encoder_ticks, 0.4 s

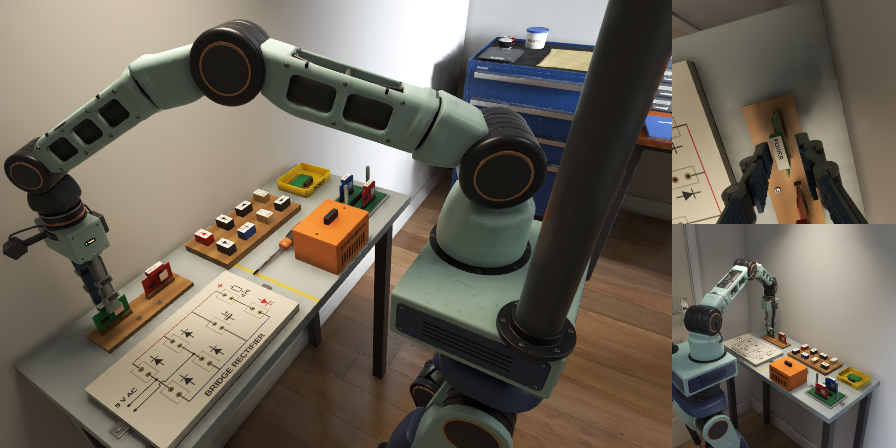R joints -25 64 5 55 -6 60 -60, 619 307 83, 1 0 -100, 100 1 1, 30. Torso joints 423. Base. Camera -75 551 655, 45 -67 -59, -85 -53 -4
1761,2777,2106,2678,1985,2730,1363,30,423,0,0,2048

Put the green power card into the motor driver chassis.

1761,2778,2106,2677,1985,2730,1363,0,423,0,0,2048
